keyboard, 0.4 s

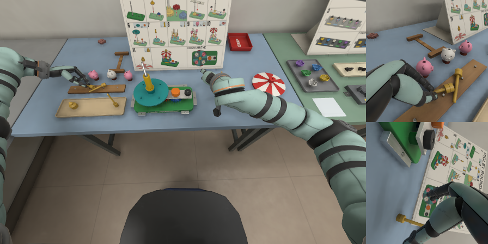R 125 381 387, 48 65 59, -74 -6 67, 81, tips 13 -10 103, 20 89 104, 6 90 105. L -422 421 408, 62 72 -31, -29 -16 -94, 0, tips 13 -32 105, 14 -46 105, 5 -37 56. Base. Head 1 46. Camera 439, 0 88 47, 100 0 0

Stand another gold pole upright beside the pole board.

L> a1 r4 s1
